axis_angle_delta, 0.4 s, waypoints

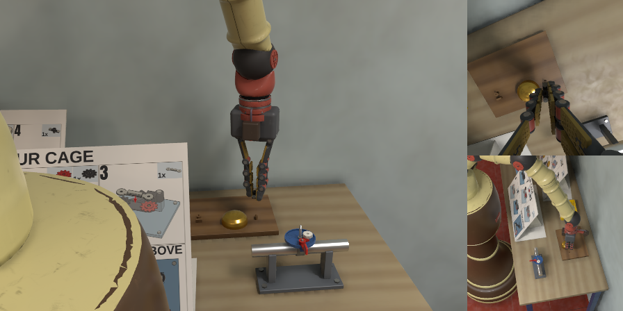R 647 -31 93, 0 0 -100, 15 -99 0, 10. Camera -101 -314 516, 84 37 -40, 40 -92 -2

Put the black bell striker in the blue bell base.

position: -4.0 -2.6 4.3; rotation: 0.01 -0.01 1.00 26.0; gripper: 0.7
